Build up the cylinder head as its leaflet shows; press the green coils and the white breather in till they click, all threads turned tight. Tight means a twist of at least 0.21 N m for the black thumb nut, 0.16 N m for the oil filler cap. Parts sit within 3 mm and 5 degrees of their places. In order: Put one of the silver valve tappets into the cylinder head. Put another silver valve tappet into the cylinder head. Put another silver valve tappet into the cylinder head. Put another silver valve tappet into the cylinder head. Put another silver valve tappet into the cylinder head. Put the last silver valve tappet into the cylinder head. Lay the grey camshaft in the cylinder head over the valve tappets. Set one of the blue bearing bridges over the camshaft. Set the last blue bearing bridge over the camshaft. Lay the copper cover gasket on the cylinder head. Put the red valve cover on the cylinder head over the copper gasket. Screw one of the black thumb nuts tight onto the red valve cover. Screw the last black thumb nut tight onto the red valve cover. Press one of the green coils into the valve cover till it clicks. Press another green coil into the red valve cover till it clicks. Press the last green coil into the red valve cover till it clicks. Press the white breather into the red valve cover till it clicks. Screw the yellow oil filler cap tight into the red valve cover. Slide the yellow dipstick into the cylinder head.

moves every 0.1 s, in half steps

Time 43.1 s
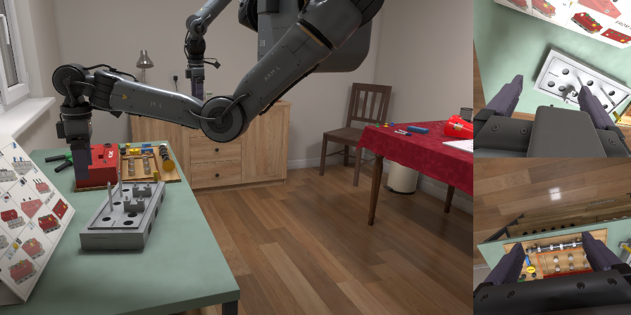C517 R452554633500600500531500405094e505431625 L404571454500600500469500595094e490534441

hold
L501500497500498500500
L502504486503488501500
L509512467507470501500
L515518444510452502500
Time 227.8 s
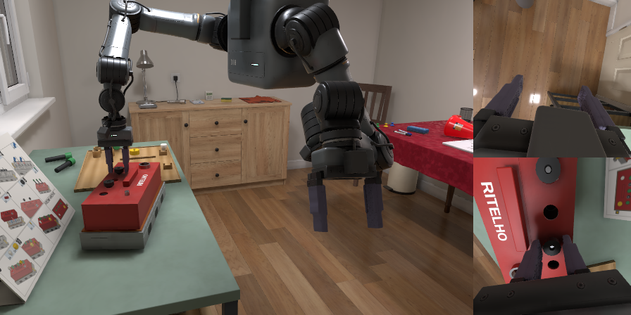C517 R406590506500600500404500472035e403475565 L543569382505590456405491470094e581563469

R500500500499394498500e501498498
R500500500500394500500e500500500
R500500500500394500500
R500500500500394500500
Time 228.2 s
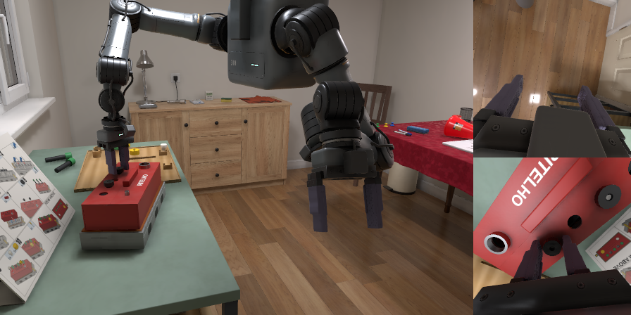C517 R406590506500600500455500411035e403474565 L543569382505590456405491470094e581563469

R500498500500418500500
R500500500500462500500
hold
hold
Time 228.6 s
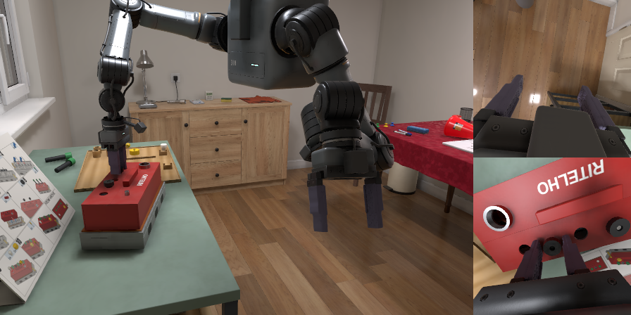C517 R406590506500600500491500400035e404471563 L543569382505590456405491470094e581563469

R500500500500502500488
hold
hold
hold
hold
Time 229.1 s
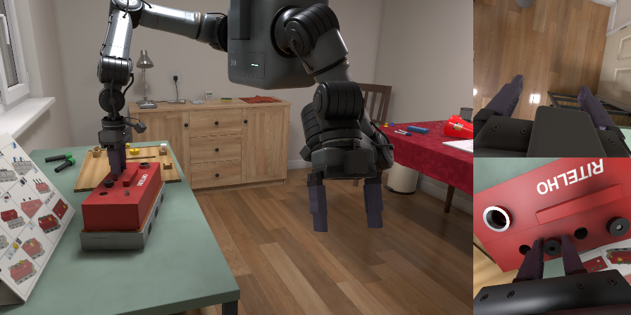C517 R406590506500600500490500400027e404471563 L543569382505590456405491470094e581563469

hold
R500500500500524500500
R500500500500568500495
R500500500500598500500
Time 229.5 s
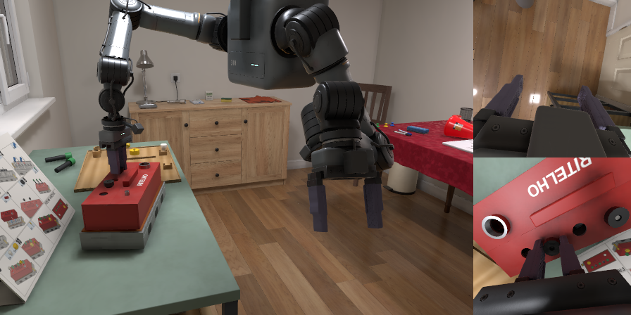C517 R406590506500600500467500406027e403473564 L543569382505590456405491470094e581563469

R500500500500606500500
R500500500500606500500
R500500500500608500500
R500500500500608500500
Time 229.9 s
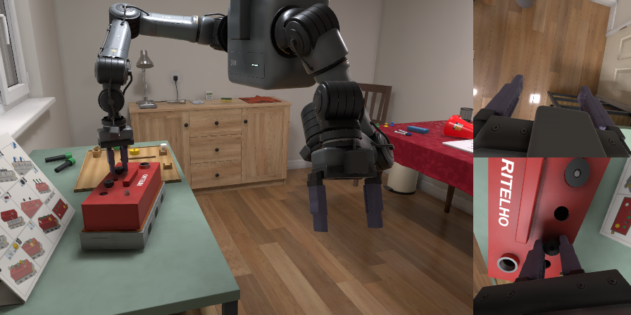C517 R406590506500600500408500461027e401480568 L543569382505590456405491470094e581563469

R500500500500606500500
R500500500500608500500e495522512
R500500500500608500500
R500500500500606500500
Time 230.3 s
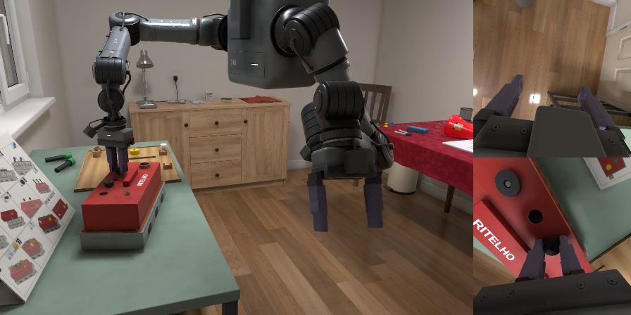C517 R406590506500600500405500531027e400486571 L544569382506589456405491470094e581562469

R500500500500606500500
R500500500500608500500
R498500501500608500500e499522511
R498500501500608500500
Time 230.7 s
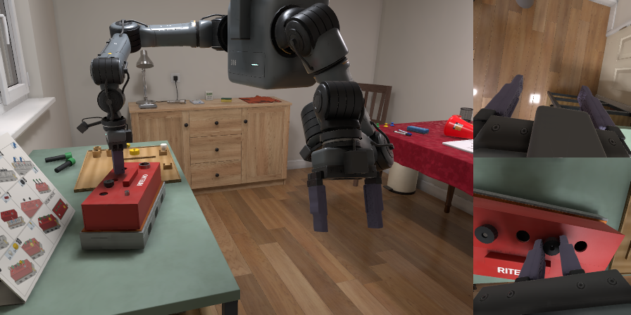C517 R406590506500600500468500595027e400492573 L543569382505590456405491470094e581563469

R498500501500608500500e500502500
R498500501500608500500 Le501498502
R500500500500606500500e499500498
R502500499500606500500e500492500
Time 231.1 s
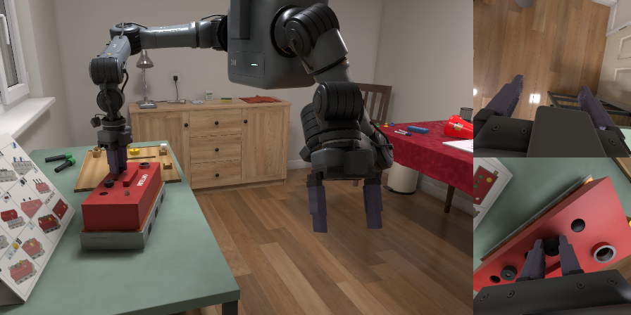C517 R406590506500600500548500587026e400493574 L543569382505590456405491470094e581563469

R502500499500608500500
R502500499500608500500e500500500
R499500498500606500500
R499500498500606500500e501496496
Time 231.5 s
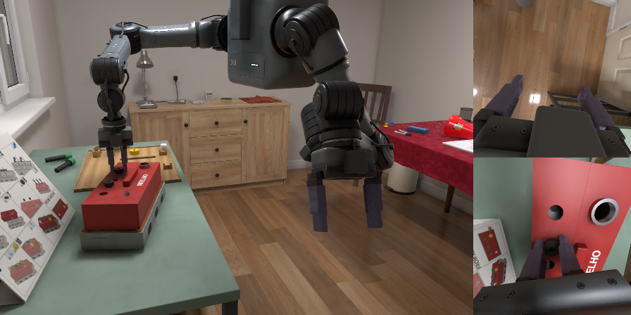C517 R406590506500600500597500524026e400494574 L543569382505590456405491470094e581563469

R499500498500608500500e499496498 Le500500500
R499500498500608500500e500500500
R499500498500608500500e500500500
R499500498500608500500
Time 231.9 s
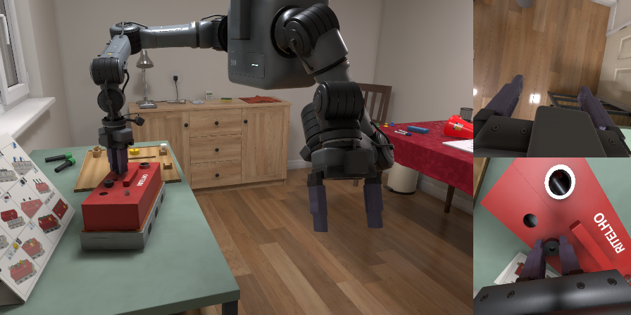C517 R406590506500600500583500445026e400493573 L544569382505589456405491470094e581563469

R498500499500608500500e500518508
R498500499500582500500
R498500499500540500500
hold
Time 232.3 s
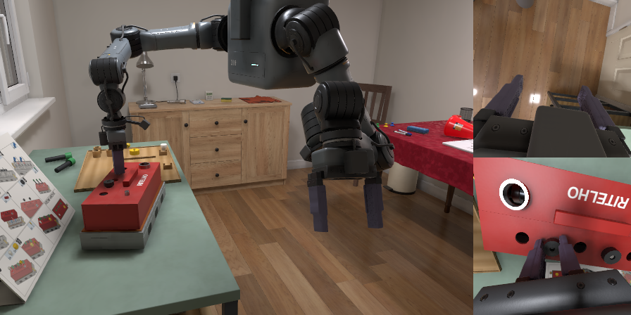C517 R406590506500600500539500408026e400496574 L544569382505590456405491470094e581563469

hold
R498500499501498502510
hold
hold
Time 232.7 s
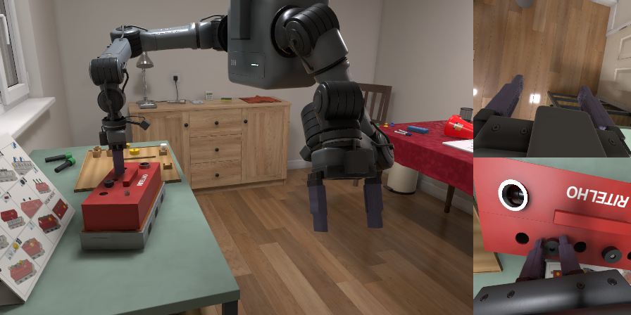C517 R406590506500600500538500408026e400496574 L543569382505590456405491470094e581563469

hold
R498500501500500500500
hold
R501500502500492500500
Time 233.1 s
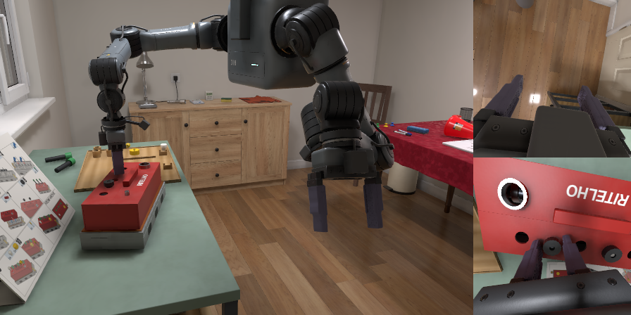C517 R406590506500600500538500408036e400496574 L543569382505590456405491470094e581563469

R500500500500456500500
R500500500500418500500e499482498
R500500500500400500500
R500500500500398500500e499476490
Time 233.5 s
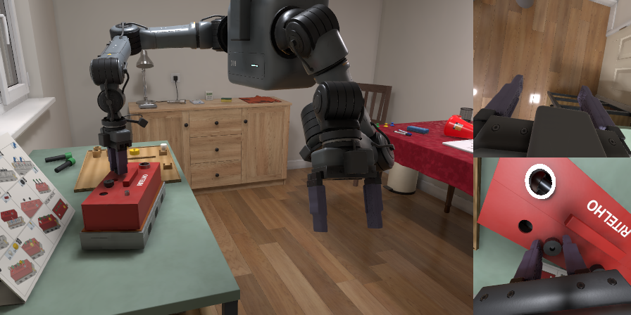C517 R406590506500600500580500440036e400493573 L543569382505590456405491470094e581563468

R500500500500398500500
R500500500500398500500
R500500500500398500500e500472492
R500500500500398500500
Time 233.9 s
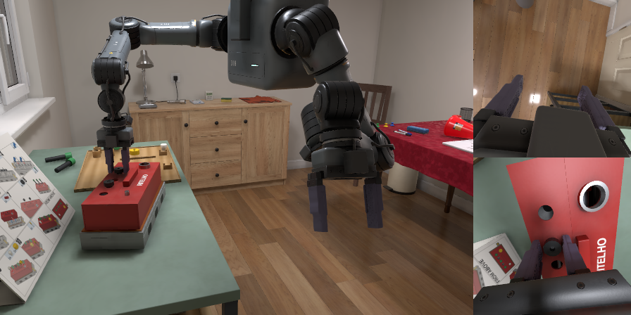C517 R406590506500600500599500514036e400488572 L543569382506590456405491470094e581563468

R500500500500400500500
R502500499500400500500e504474491
R501498498500398500500
R500500500500398500500
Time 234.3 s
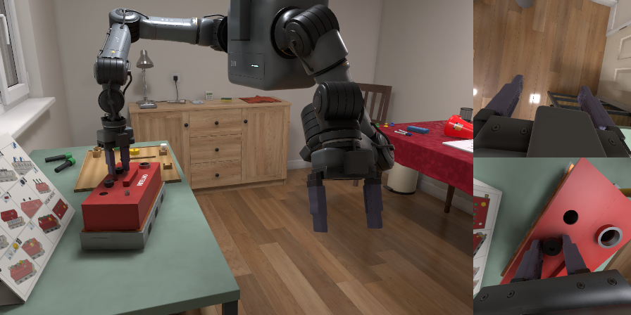C517 R406590506500600500560500580036e401482569 L543569382505590456405491470094e581563468

R498500501500398500500e506470486
R498500501500398500500
R500500500500398500500
R502500501500400500500
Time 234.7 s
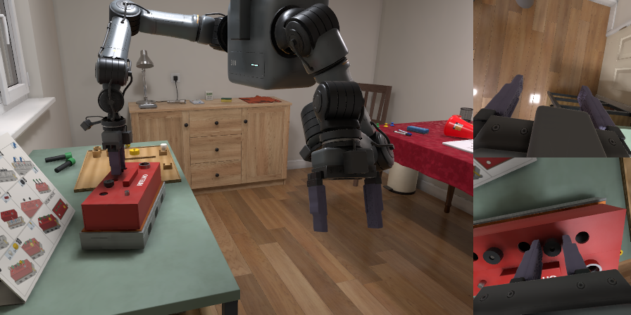C517 R406590506500600500486500599036e402476566 L543569382505590456405491470094e581563468

R500498500500400500500e503490495
R500500500500398500500e497506505
R500500500500398500500
R500500500500398500500e500500500
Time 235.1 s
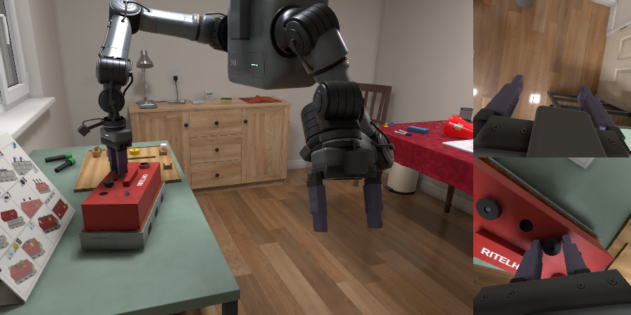C517 R406590506500600500420500560036e403475565 L543569382505590456405491470094e581563469

R499500498500398500500e499502502
R500502500500398500500e499502502
R500500500500398500500
R500500500500398500500e500498500
